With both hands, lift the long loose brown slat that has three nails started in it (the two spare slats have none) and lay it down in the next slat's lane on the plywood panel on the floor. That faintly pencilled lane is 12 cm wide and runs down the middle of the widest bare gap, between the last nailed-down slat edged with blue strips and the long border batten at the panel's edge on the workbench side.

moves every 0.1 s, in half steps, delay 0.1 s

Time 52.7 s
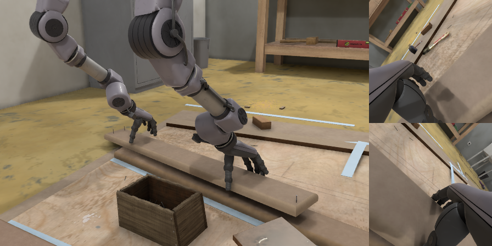C518 R542625491514598488575498567096t515487622i526607624m505605626r484606621l461597606e487515437 L459623583491598519425506434095t515508624i526398625m505398626r484399622l461403606e398514534

Lt500512494i501489494m500489495r499488495l497487491
Lt500513494i501489493m500489493r499489493
Rt501540502i498474504r501489502 Lt500510495i501491494m500491494l497489491
Lr499494496
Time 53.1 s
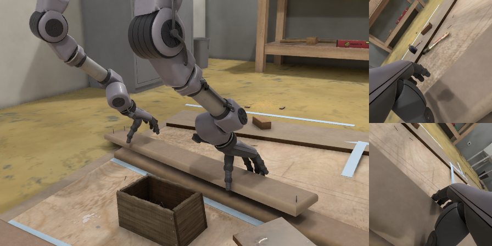C518 R542625491514598488575498566096t515487622i526607624m505605626r484606621l461597606e487515437 L459623583491598519425506434096t515521619i527386619m505385620r483385617l459393600e398514534

hold
Ll499497497
Ll499497497
Lt500503499
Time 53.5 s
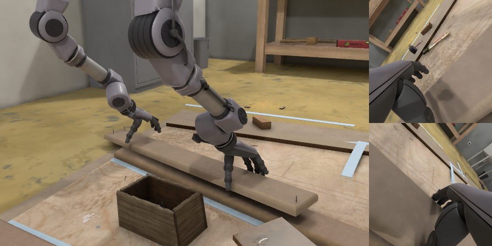C518 R542625491514598487575498567096t515487622i526606624m505605626r484605621l461597606e487515437 L459623583491598519425506434096t515525617i528380616m505379617r482379613l458388596e398514534

hold
L502500499
hold
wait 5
L506514498t500499500i500501500m500501500r500502501l500499499
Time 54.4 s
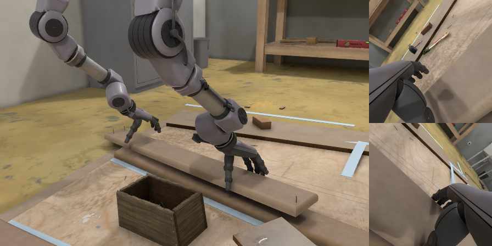C518 R542625490514598487575498566096t515486622i526606624m505605626r484605621l461597606e487515437 L459623583491598519425506434096t515527616i528380616m505379617r482379613l458387596e398514534

L506528498499500498500t500496502i500503502m500502501r500503502l500501500
L506534499t500499500i500502501
Rt501539503i498475505 L505532502t500496501i500504503m500504503r500504502l500501500
L504524500t500496500i499505503m500505503r501506504l501502502
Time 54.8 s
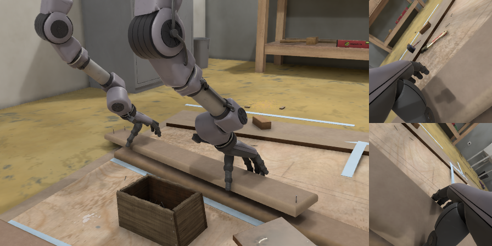C518 R542625490514598487575498566096t515486622i526606624m505605626r484605621l461597606e487515437 L459629583492598518425506434096t515525617i527382617m505381618r483382615l459391598e404516536

L502516499t500495501m500505503l501505503
Lt500495503i499504503m500505503r500505503l501507504
Lt500496503i500503502m500504503r501506503l501507504
Li500504503m500504503l501503502
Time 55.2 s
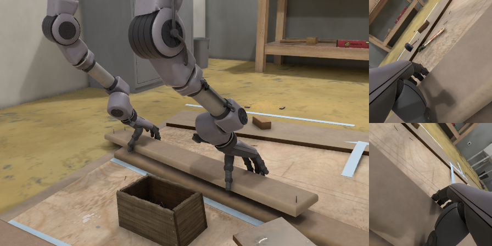C518 R542625490514598488575498567096t515486622i526607624m505605626r484605621l461597606e487515437 L459632583492598518425506434096t515519619i527387620m505387622r483388619l460397602e406517537

Lt500501499i499506503m500505503r500505502
Lt500499500i499506503m500505502r500504501
Lt500496502i500501500m500506501r500504501l500501501
L499502498m500505501r500504501
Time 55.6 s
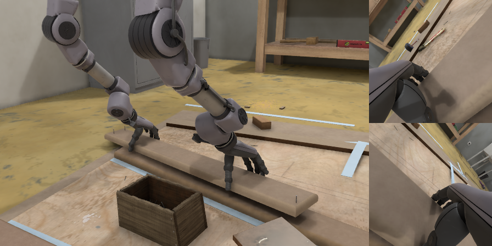C518 R542625491514598487575498567096t515486622i526607624m505605626r484605621l461597606e487515437 L460632583492598518425506434096t515517620i526391623m505393625r484394621l461399604e406517537

Lt500499500m500504500
Lt500489503i499508503m500504501l500502501
Rt500539503i498475505r501489503 Lt500472505i499516505m500509501r500505501
Lt501456503i498524505m500514501r500508502
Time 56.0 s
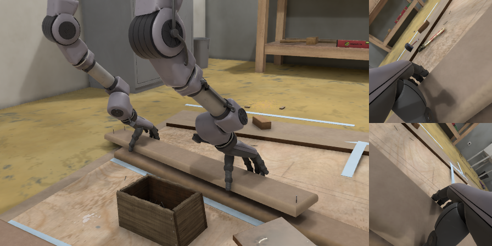C518 R542625491514598488575498567096t515486622i526607624m505605626r484605621l461597606e488515437 L459632583492598518425506434096t515515621i526392623m505395625r484395621l461401605e406517537

Lt501454502i498524505m500515501
Li498525505m500516501r501509502l500501501
Rt500538503i498474505r501490502 L500498500i498525505m500517501
L501494502501500502500i498526505
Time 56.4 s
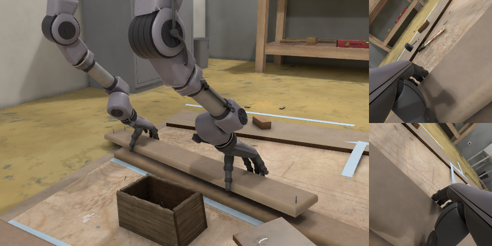C518 R542625490514598487575498567096t515486622i526607624m505605626r484605622l461597606e488515437 L459632583492598518425506434096t515512622i526392623m505394625r484394621l461401605e406517537

L503486501t502458501i498527505
L503478501503500503500
L503474503
L503468503504498500500
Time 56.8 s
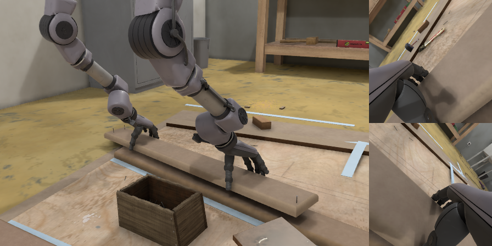C518 R542625490514598488575498567096t515486622i526607624m505605626r484605622l461597606e487515436 L459630583490598519425505434096t516512623i526391623m505393625r484394621l462404606e404516535

L503470501503498501500
L504480500501498502500
L503488501
hold
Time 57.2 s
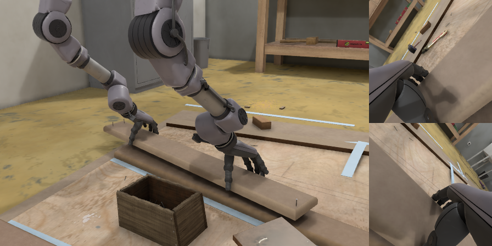C518 R542625490514598488575498567096t515486622i526607624m505605626r484605622l461597606e488515436 L459625583488597521425506434096t515512623i526392623m505393625r484394621l462404606e401515533

hold
L503496501
Lt501459501i498527506m500519501r501511502
hold
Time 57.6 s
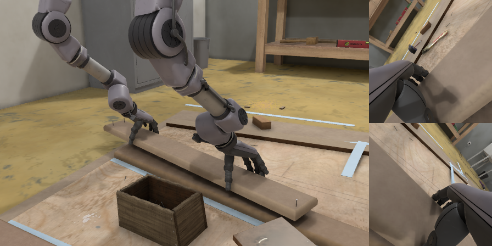C518 R542625490514598488575498566096t515486622i526607624m505605626r484605622l461597606e488515436 L459625583488597521425506434096t515512623i526391623m505393625r484394621l462404606e401515533

L503496501
L503496503
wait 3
Lt501460502i498529506
Rt499538503i498473505m500482501 B502498501
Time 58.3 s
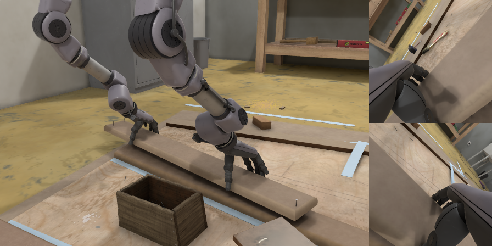C518 R542625490514598488575498566096t515486622i526607624m505605626r484605622l461597606e488515436 L459625583489597521425506434096t515511623i526391623m505393625r484394621l462404606e401515533

Ri498473505 B509494505
Ri498473505 B520487511
Ri498474505 B531480516
Ri498474504 Li498527506 B540474521
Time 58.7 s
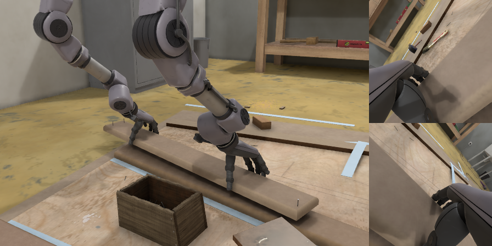C518 R546625493513598488573498568096t515486622i526607624m505605626r484605622l461597606e498515439 L461625584488597521427505432096t515513622i526392623m505394625r484395621l462404606e409515533

B546470524
B550467526
B554465528
B553466528
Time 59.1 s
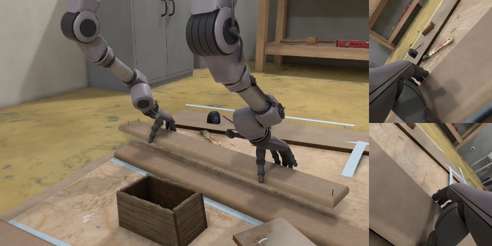C518 R571624503515598489569497573096t515486622i526606624m505605626r484605622l461597606e520515444 L480625588487597520431506428096t515513622i526391623m505394625r484395621l462404606e425515533

B553466528
L502496504 B548469526
B543472523
B535477518
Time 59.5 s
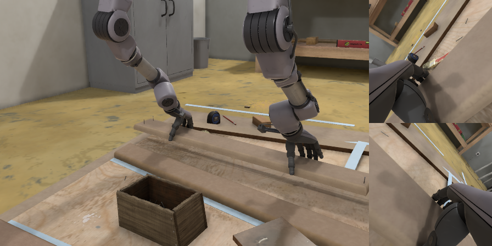C518 R596625516516598490563498578096t515486622i526606624m505605626r484605622l461597606e550515454 L498625594486597519437506422096t515513622i526391623m505395626r484395621l462404606e449515534

B525484513
B514491508
hold
Lt502459502i498527505r500510502
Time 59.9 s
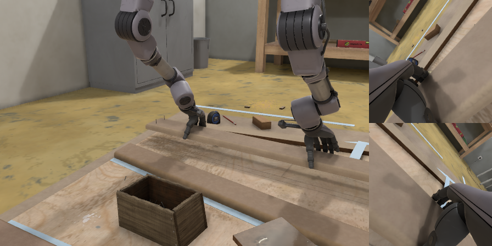C518 R610624526516598491559498581096t515486622i526606624m505605626r484605622l461597606e566515460 L509625599485597519441506419096t515514622i526391623m505394626r484395621l462404606e461515536

Ri499475505
Ri499475505 L501496502500498500500
Ri499474505 Li498526505r500511502
hold
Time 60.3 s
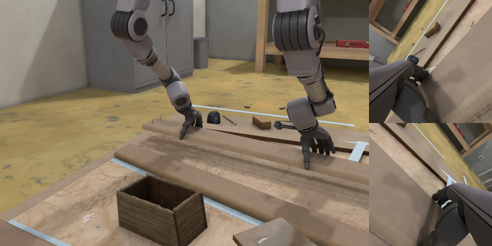C518 R607625524516598491559498581096t515486622i526607624m505605626r484605622l461597606e566515460 L506625597484597519441506420096t515512622i526392623m505394626r484395621l462404606e461515536

Rt500538503i499473505
Ri499473505 L497496499
Ri499473505m499481501
Ri499473505
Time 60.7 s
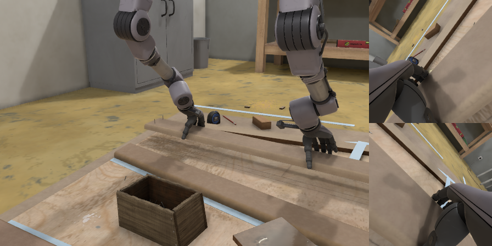C518 R608625525516598491559498581096t515486622i526607624m505605626r484605622l461597606e566515460 L507625598484597519441506420096t515513622i526392623m505394626r484395621l462404606e461515536

R503494503i499473505 L505496502500498500500
R506500504i499473504 L507502501
R505510502i499473504 L506512499
R502524499i499473504 L504524498
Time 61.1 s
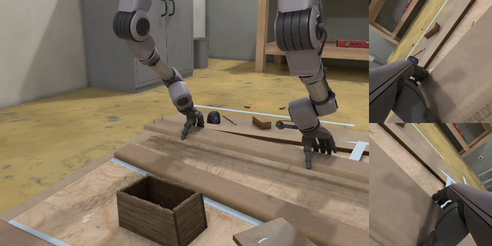C518 R608625524516598491559498581096t515486622i526606624m505605626r484605622l461597606e566516461 L508626598484597519441506420096t515512623i526392623m505394626r484395621l462404606e463516537

R499530498i499474504 L501532497
R501532497i499474504 L502532499
R503528501i499474504 L504530500t502461502i498527505r500512503
R503522503i499474504 L505524502
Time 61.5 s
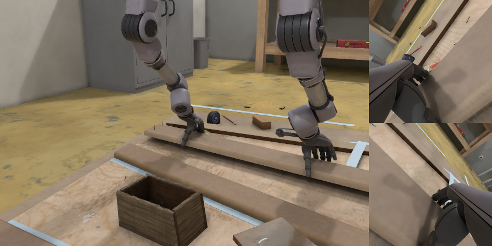C518 R608633524516598491559498581096t515486622i526606624m505605626r484605622l461597606e569517468 L508633597484597519441506420096t515512623i526392623m505394626r484395621l462404606e470518540

R503516503i499474505 L505520502
R502512504i499474505 L503516501
R502508504i499474505 L503510501
R502504504i499473504 L501506502
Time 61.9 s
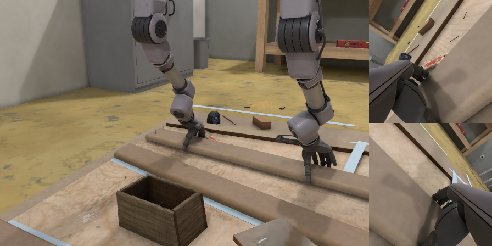C518 R609637524516598491559498581096t515486622i526606624m505605626r484605622l461597606e570518473 L508638597484597519441506420096t516513622i526392623m505394626r484395622l462404606e475518543

R500502500i499473504 L503504501
R501500502i499473504
Ri499474504
Ri499474504
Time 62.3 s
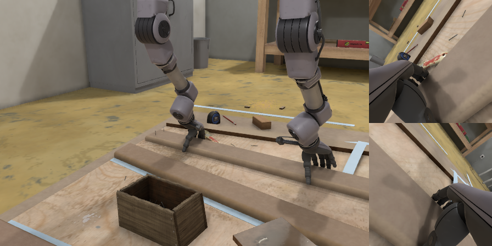C518 R609638524516598491559498581096t515486622i526606624m505605626r484605622l461597606e570518474 L508638597484597519441506420096t516513622i526393623m505394626r484395622l462404606e477519543

Ri499474504
Ri499474505
Ri499474505
R500498500i499474505 L501500502t501461502i498526505r500511502
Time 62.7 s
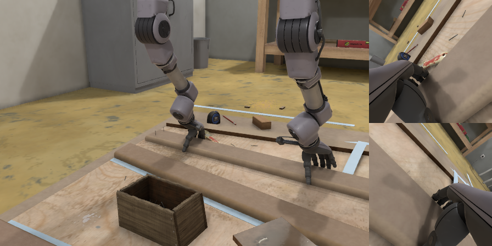C518 R609638524516598491559498581096t515486622i526606624m505605626r484605622l461597606e570518474 L508638597484597519441506420096t515513622i526392623m505394626r484395622l462404606e477519543

R498500501i499473504m499481500 L501502502
R501500502i499473505
Ri499473504m499481500 L500500500
Ri499474504
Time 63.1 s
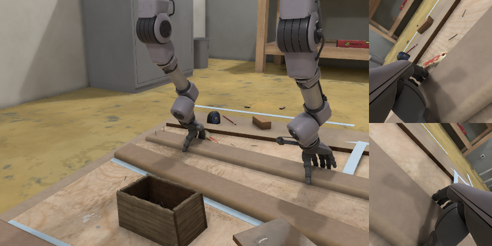C518 R609638525516598490559498580096t514486622i526606624m505605626r484605622l461597606e571518475 L509639598483597518441505419096t514514622i526393624m505395626r484395622l462404606e477519544

Rt501539503i499474504
R498504496t501536504i499477505m499483501r500491502 L497504499501502497500t503464504i499522505m500516501r500509502
Rt500515504i500490503m500493501r500496501l500501500 Lt501484504i499510503m500507501r500505501l500499500
Rt501500500i500499500m500500501r500501500 L494500496t500499500i500501500m500499500r500500501
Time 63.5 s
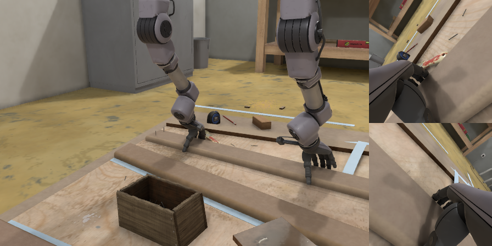C518 R609639525516598490560498580096t514485622i526606624m505605626r484605622l461597606e571518476 L509639598483597518441505419096t513515622i526393623m505395626r484395621l462404606e479518545

R497500493t501500500i500500499m500501500 Lt501499501i500500499r500500501
Ri500501499m500502499r500502499 L492500492502502499500t501499501i500499500r500499500
R495498493t500500499i500501500m500501499l500501500 L491498493i500499499m500499499l500499500
Rt500499498i500502499m500502498r500502499l500502499 Lt502498501i500498499m500497499r500498499l500498499
